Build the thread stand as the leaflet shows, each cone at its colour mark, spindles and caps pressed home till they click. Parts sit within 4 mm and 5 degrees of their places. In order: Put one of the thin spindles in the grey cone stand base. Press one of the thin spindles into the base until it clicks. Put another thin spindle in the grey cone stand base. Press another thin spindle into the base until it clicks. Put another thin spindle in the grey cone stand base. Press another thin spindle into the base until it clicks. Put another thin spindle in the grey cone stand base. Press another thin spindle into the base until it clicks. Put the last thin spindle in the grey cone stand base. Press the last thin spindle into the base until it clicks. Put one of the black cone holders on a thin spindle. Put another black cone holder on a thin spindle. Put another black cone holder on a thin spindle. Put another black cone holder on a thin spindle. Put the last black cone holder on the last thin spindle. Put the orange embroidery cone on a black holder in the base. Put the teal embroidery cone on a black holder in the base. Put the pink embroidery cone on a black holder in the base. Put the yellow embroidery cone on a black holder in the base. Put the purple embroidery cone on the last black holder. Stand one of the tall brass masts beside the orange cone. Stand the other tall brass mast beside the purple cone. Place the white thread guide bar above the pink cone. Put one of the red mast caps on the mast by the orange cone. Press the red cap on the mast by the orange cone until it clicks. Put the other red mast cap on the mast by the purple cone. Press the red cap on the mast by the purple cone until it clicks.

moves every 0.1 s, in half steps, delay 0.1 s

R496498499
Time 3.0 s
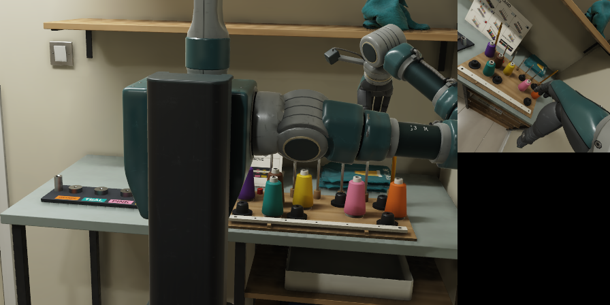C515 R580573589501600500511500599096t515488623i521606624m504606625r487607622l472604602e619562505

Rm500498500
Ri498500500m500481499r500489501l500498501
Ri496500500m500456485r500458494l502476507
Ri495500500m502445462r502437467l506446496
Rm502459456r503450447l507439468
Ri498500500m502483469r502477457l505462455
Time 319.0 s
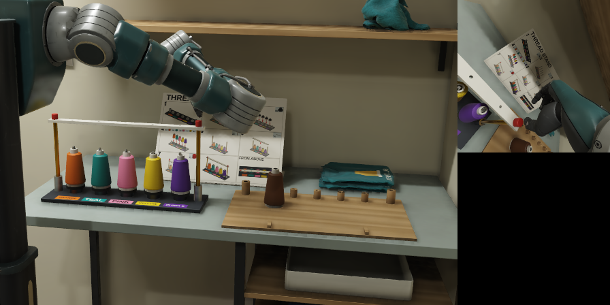C515 R479581672533594504500496600020t515523624i515571625m506543574r490540566l478540559e506560579

R497510495
R497512495
R495512497
R496514499
R496518499
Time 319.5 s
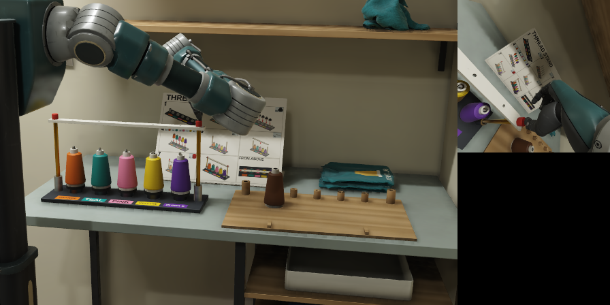C515 R479584672533594505500495600019t514523624i515571625m506543574r490540566l478539560e506560578

R498518499
R498518499t504498501
Rt506497502
R500516498t507497502
Rt508497502
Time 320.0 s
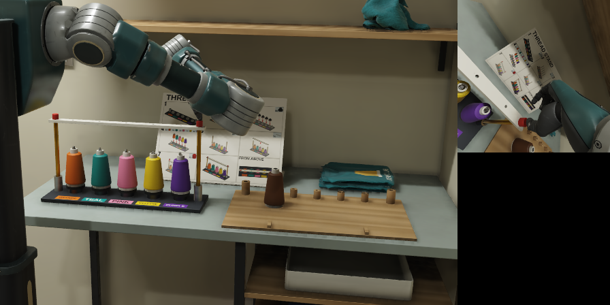C515 R478584672534594504500495600019t510523624i515571625m506543574r490540566l478539560e506561579

Rt509497502
R499518496t510498501
R497524497t510498501
R497530497t511498501
R497532497
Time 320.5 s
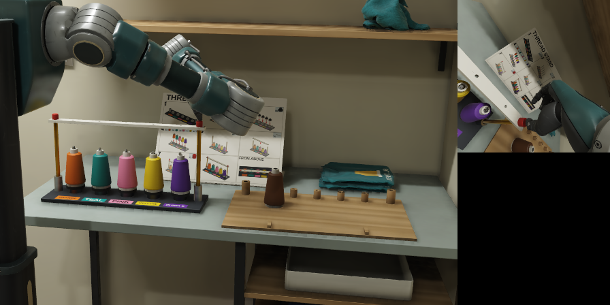C515 R478584672534594504500495600020t511523624i515571625m506543574r490540566l478539560e506561579

Rt513498501
Rt514497501
Rt515497501
Rt516496501
Rt517496501
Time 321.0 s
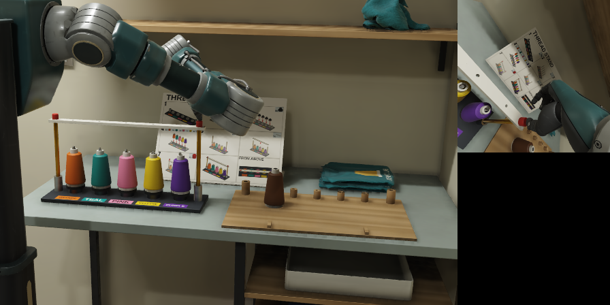C515 R478584672534594504500496600019t511524624i515571625m506543574r490540566l478539560e505561579

Rt517496501
Rt517496501
hold
Rt517495501
Rt517493501i500502500
R500520500t517486501i500508500
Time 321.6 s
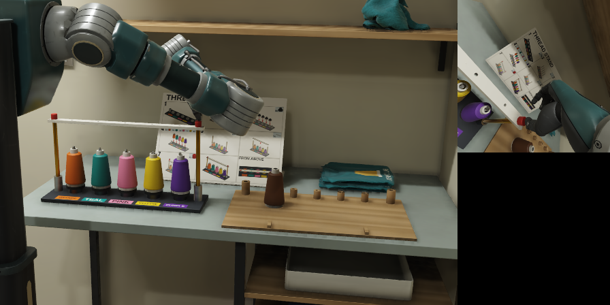C515 R478584672534594504500496600019t514523624i515571625m506543574r490540566l478539560e505561579

R502504500t518479500i500513500
R502488500t516473498i500516500
R499472494t512468496i500517500
R496446483t493481498i500517499
R493434471t487491499i500516498
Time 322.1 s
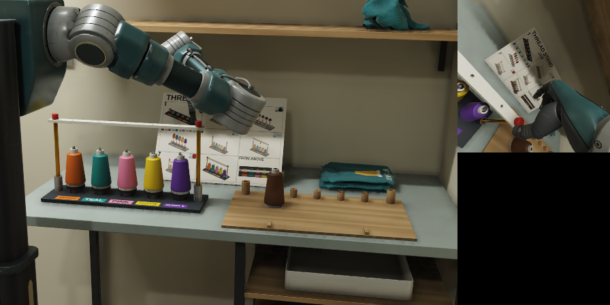C515 R479581672533594503500497600057t532495623i515590626m506543574r490540566l478539560e506560579

R494428456t486500501i500510498
R493424444500498500500t491502501
R491430438e524460480
R491438445e521464483
R492454457
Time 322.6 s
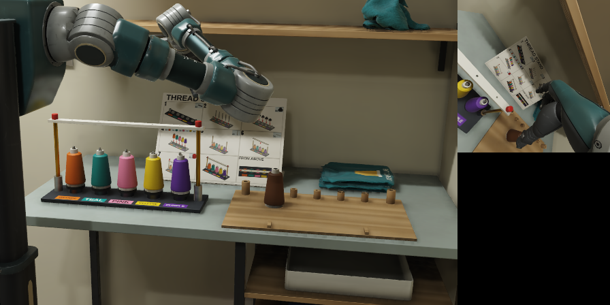C515 R478564662533594505499495600073t516487623i515606624m506543574r490540566l478539560e511552577

R493468473
R496482484
hold
hold
hold
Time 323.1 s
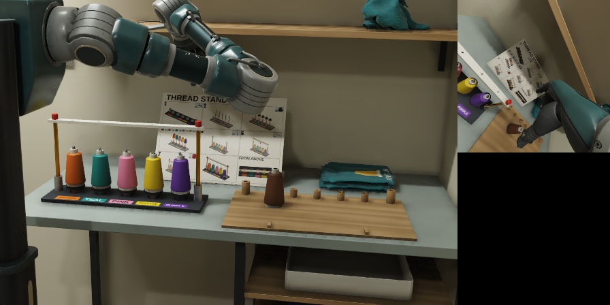C515 R477555654533594505499496600072t515488623i515606624m506543574r490540566l478539560e513548575

hold
hold
hold
hold
hold
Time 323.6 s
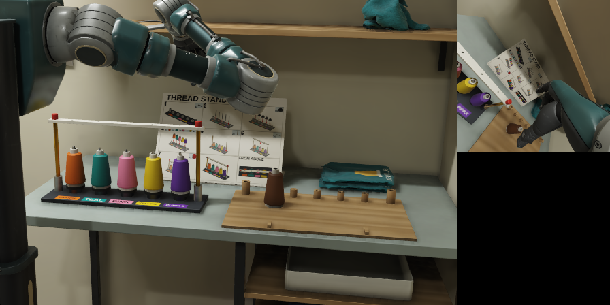C515 R477555654533594504499496600072t515488623i515606624m506543574r490540566l478539560e513548575

hold
